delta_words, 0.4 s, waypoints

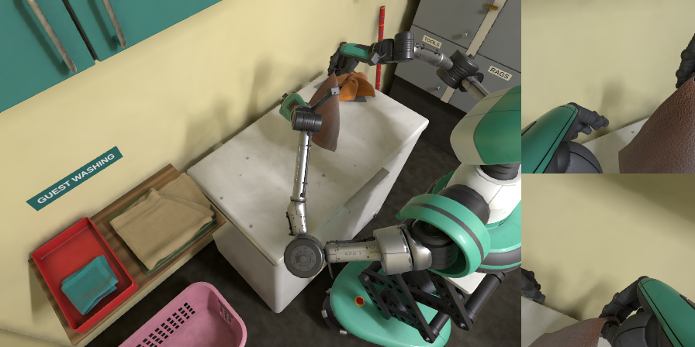R 203 691 836, -38 92 5, -60 -29 74, 0, tips 14 50 120, 21 58 126, 3 58 125, -13 50 122, -28 52 110. L 107 758 751, 35 83 44, 59 17 -79, 96, tips 15 12 123, 21 -102 125, 4 -106 125, -12 -106 122, -27 -101 104. Base. Camera 1906, -3 83 56, 100 4 0

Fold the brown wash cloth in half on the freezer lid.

R right 0 tipaway 0t507529481i498473487m502488494r500500500l500500500 L right 0t500500500i500496499m500500500r500500500l499497498 B500500500
